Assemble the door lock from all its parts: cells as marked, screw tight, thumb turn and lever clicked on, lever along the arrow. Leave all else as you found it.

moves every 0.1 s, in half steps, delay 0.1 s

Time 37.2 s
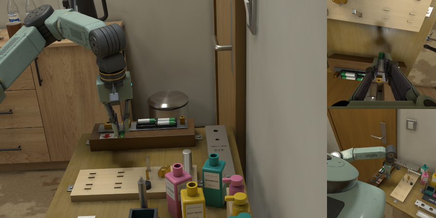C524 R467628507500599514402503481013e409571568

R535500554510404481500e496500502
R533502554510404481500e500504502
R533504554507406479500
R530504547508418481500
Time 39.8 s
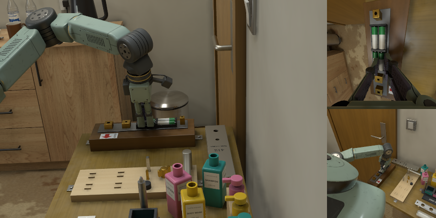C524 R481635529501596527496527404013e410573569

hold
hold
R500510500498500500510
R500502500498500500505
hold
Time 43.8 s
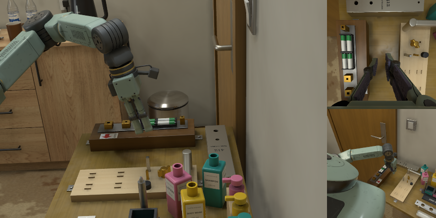C524 R481626500525597500496501400020e408575570

R501502397499500476500e565514470
R502506403497500476500e564508462
R501510425498500482500
R498512450498500488500
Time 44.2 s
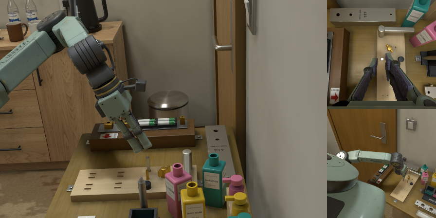C524 R481626478542591499497500400020e421574563

R499514476
R501512490500502498500
R502508498
hold
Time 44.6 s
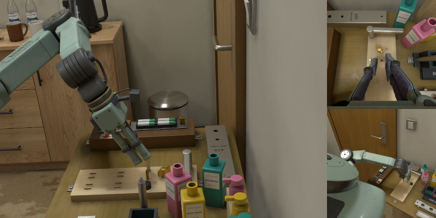C524 R480629471548588498497500400020e425573559

hold
hold
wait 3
R502508500
R504520501
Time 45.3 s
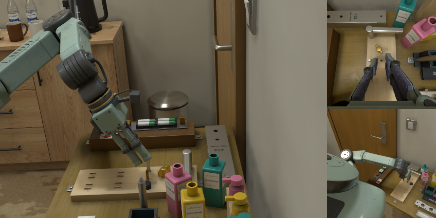C524 R480630471548588498496500400020e425574559

R508534501
R512542500
R510538501
R508528501
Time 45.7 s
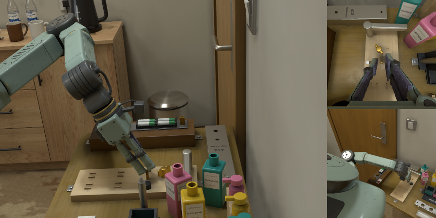C524 R482637471547588498496500400020e427576559

R504518499
R504512499500500500480
R502506500
R500504500
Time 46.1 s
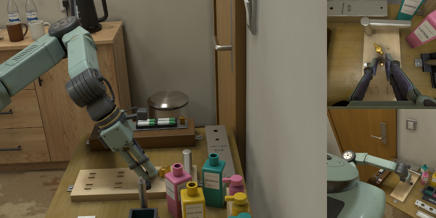C524 R483641471547588498496500400018e428578559

hold
hold
hold
hold
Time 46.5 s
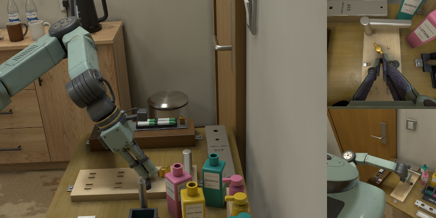C524 R483641471547588498496500400005e428579559

hold
hold
hold
R500486500
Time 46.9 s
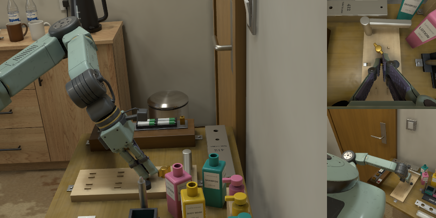C524 R483641471547588498496500400005e428579559

R500468500
R500444502
R499430506
R492432531
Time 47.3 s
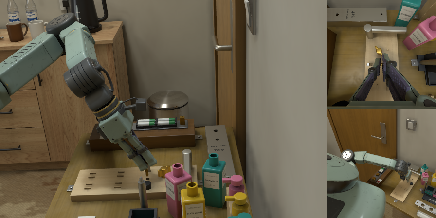C524 R483632472547588498496500400005e427576559

R482450561
R475470590
R471488603
R468498609500498500500
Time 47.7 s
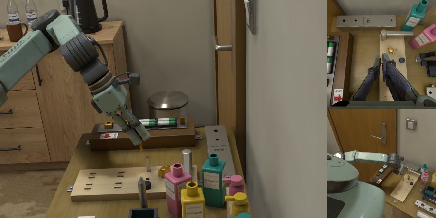C524 R479623486548588498496500400005e414574567

R466502613
R466502613
R468502609
R469500607e396552525
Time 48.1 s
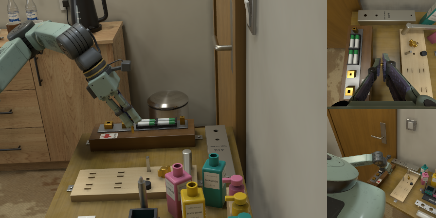C524 R472623510548588498497499400005e390584579

R470500601
R476502580
R483502557
R490504534
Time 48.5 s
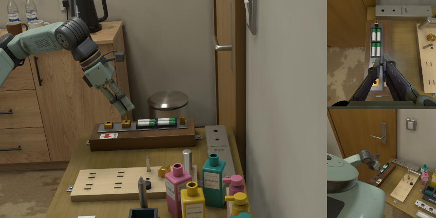C524 R467623529548588498496500400005e370594583

R496504519
R499502508
hold
hold
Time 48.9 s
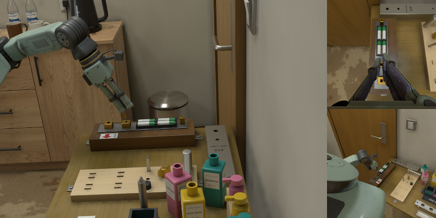C524 R466624533548588498497500400005e366596583

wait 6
R500504500
R500508500
R500508500
R500508500
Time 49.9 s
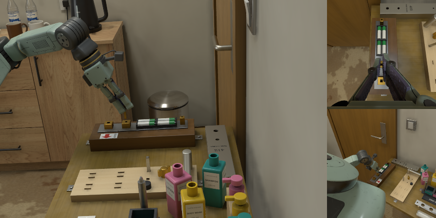C524 R466624532548588499497500400005e366596583

R500510500
R500514500
R500518500
R500520500
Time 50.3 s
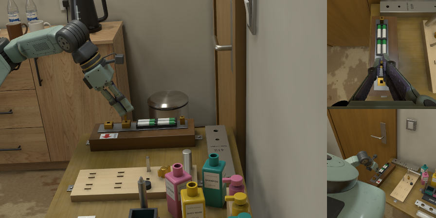C524 R466627532548588498497500400005e366597584

R500520500
R500516500
R500508500
hold
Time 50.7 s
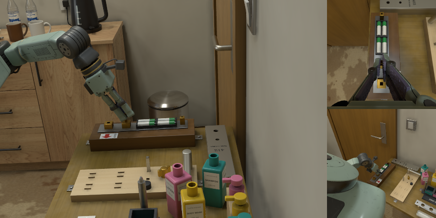C524 R466631532548588498497500400005e365599584

hold
R500502500500500500514
R500500500
hold
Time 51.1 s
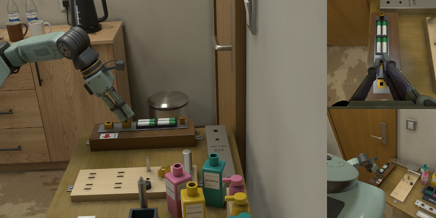C524 R466631532548588499497500400009e365599584

hold
hold
hold
hold
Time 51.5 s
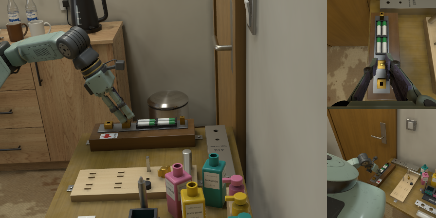C524 R466631532548588499497500400020e365599584

hold
hold
hold
R500486500
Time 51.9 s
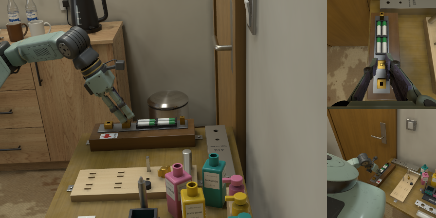C524 R466631532548588499497500400020e365599584

R501472496
R506464481500500502500
R511466460500500502503
R521474431500500502503
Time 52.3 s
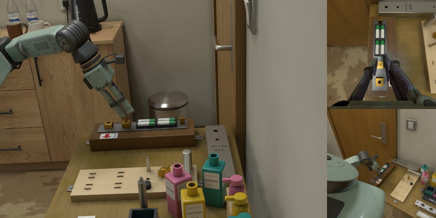C524 R467625530547588499497500400020e367596584

R528488406501500504500
R531496395501500506500
R533500393499500504500
R531500393499500504500
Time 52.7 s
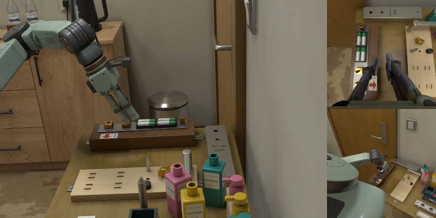C524 R472622510544590499497501400023e386585580

R531500393499502504500
R531504395499502504500
R526512406499500504500
R520520433e567492459
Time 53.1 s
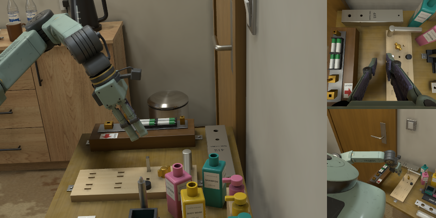C524 R479623487541591499497500400023e409575570

R512526464
R504524487
R499516496
R500508500
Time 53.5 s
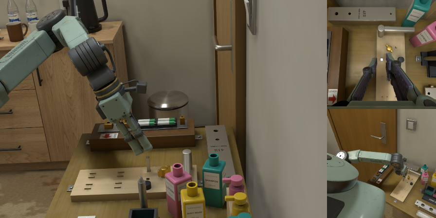C524 R481628480541591499497500400023e419574564

hold
hold
hold
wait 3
R502514500
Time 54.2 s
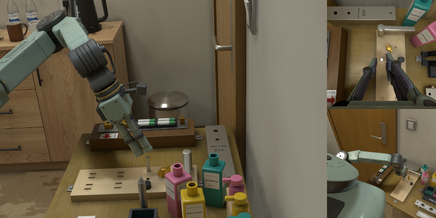C524 R481628480541591498497500400023e419575564

R506528501
R510540501
R512542500
R510532499
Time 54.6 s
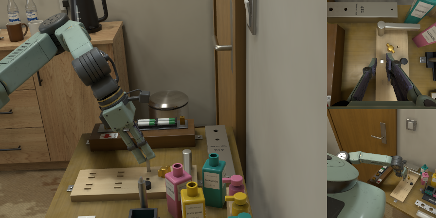C524 R482635480541591498497500400023e420577564

R506520499500500500477
R502510500
R500504500
R500502500
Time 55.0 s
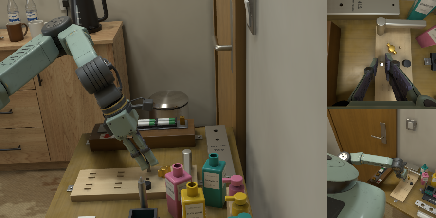C524 R483639480541591498497500400014e422579564

hold
hold
hold
hold
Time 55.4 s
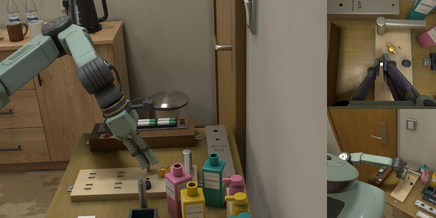C524 R483639480541591498497500400007e422579564

hold
hold
R500486500
R500470500
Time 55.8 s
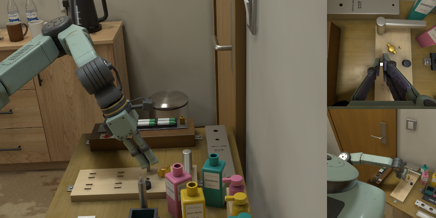C524 R483639480541591498497500400007e422579564

R500446500
R497430506
R485434526
R470450550
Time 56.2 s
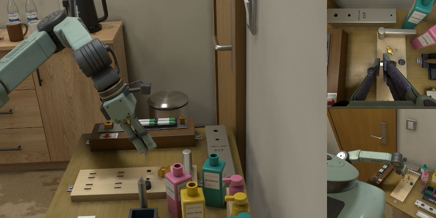C524 R483627481541591498497500400007e420575563

R455470574
R447488589
R442498598
R440502598e387548549
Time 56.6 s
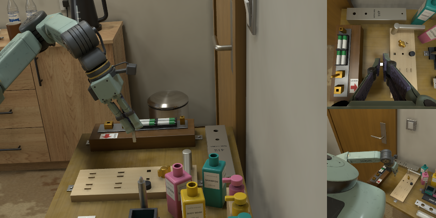C524 R473621497541591498497499400007e403576573

R440502598e386554539
R442502598
R443502594
R447502589
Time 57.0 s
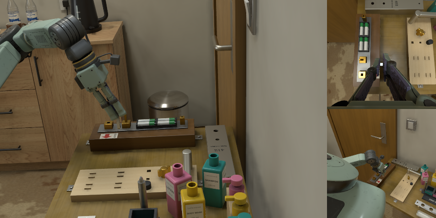C524 R461621518541591498497499400007e379587582

R458502568
R472502546
R485502528
R492502515
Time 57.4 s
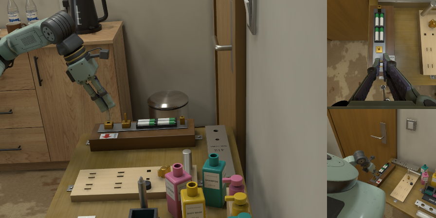C524 R453621531541591498497499400007e360596583

R497502506
R498500502
hold
hold
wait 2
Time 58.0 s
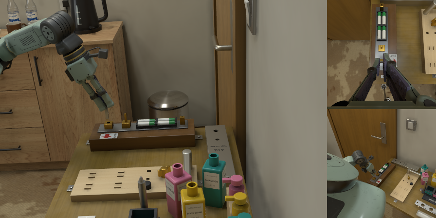C524 R453622533541591498497500400007e358597583

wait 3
R500504500
R500508500
R502508500
R502508500
R500510500
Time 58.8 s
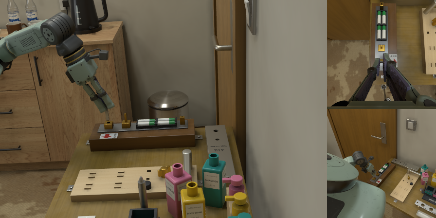C524 R453623533541591498497500400007e358597583

R500514500
R500518500
R500520500
R500520500
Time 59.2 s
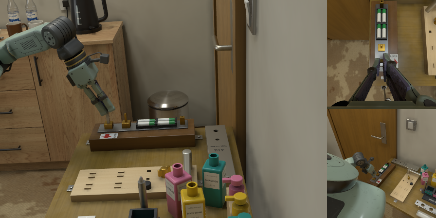C524 R453626533540591498497500400007e358599583

R500516500
R500508500
hold
hold
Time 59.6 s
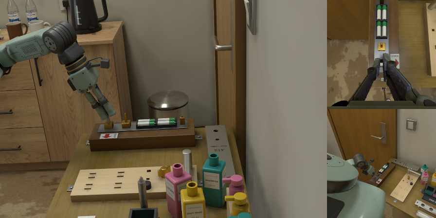C524 R453629533541591498497500400007e357600583

R500502500500500500515
R500500500
hold
hold
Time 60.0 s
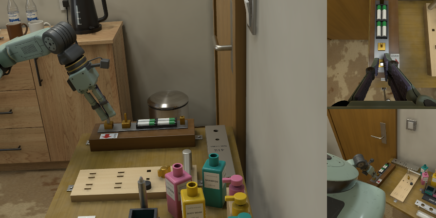C524 R453629533541591498497500400016e357601583

hold
hold
hold
hold
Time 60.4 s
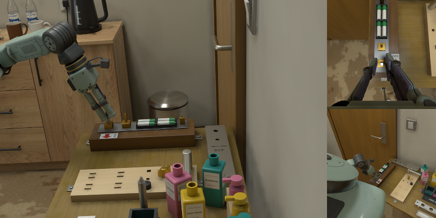C524 R453629533541591498497500400022e357601583

hold
R500488500
R500472500
R502450498
R506438497500504502500
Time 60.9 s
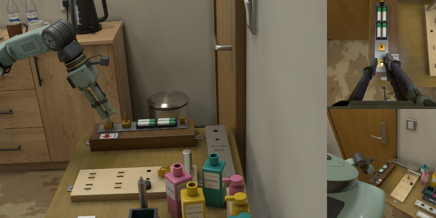C524 R453626533541591498497500400022e357599583

R527442491500516502500
R552458479501530504540
R577476470501544504540
R590490462503552506540
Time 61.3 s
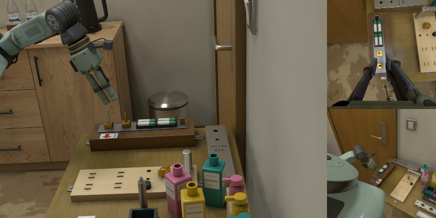C524 R458614531539592494485500401023e367592583

R600496459503558506540
R602500459502558504538
R600502461502558504500
R602502461504558503500
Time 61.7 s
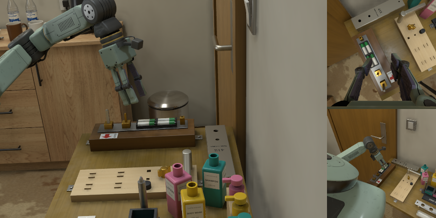C524 R478613522529594481448499415054e392591581

R600502461504558503500
R598502461506558501500
R598502461506556501500
R602502461506558501500
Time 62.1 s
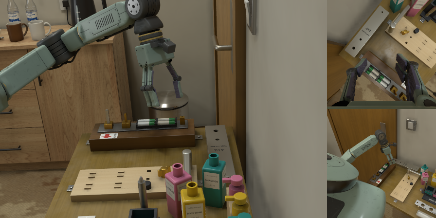C524 R499613514516595474417499445074e417590570

R602502461506558499500
R598504463508556499500
R585510467508548499500
R565520476506536497500
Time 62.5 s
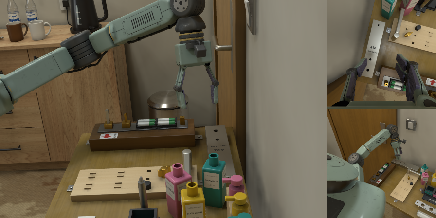C524 R520613505503596473401499484074e439587550

R539536487504522498500
R516548498502508498500
R504550501
R502542502500500498500
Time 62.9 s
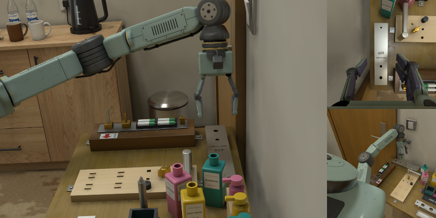C524 R529620501499597476400499503074e447588539

R500528502
R500516502
R500508500
hold
